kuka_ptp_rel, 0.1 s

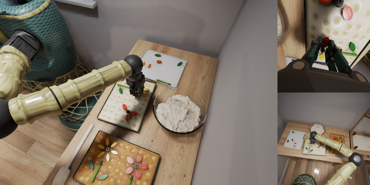R joints 119 51 60 112 -75 -72 -22, 696 -223 76, 3 9 -100, -97 25 -1, 21. Torso joints 567. Camera 836 -698 802, -15 54 -83, 98 22 -4

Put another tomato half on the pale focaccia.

PTP_REL {A1 0.32, A2 1.65, A3 -0.59, A4 0.23, A5 -0.48, A6 -0.22, A7 1.82}
GRIP(19.0)
